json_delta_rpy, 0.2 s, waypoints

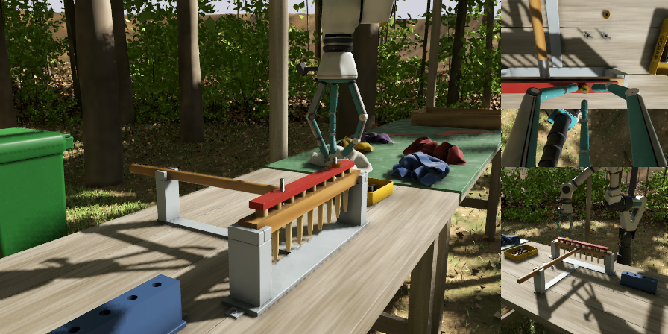R 186 -628 201, 0 -1 -100, -99 -14 0, 32, tips 0 -22 199, 20 12 199, -19 11 199. Base. Camera 636 206 369, -29 -93 -21, -95 30 -1

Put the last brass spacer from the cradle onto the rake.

{"arm": {"position": {"x": 8.4, "y": -27.3, "z": 12.8}, "rotation": {"roll": 0.1, "pitch": 0.1, "yaw": 0.0}, "grip": 0.18, "thumb": {"thumb_x": 0.0, "thumb_y": -0.1, "thumb_z": 0.0}, "index": {"index_x": -0.5, "index_y": -0.2, "index_z": 0.0}, "middle": {"middle_x": 0.6, "middle_y": -0.4, "middle_z": -0.1}}, "base": {"forward": 0.0, "left": -0.1, "turn_left": 0.0}}
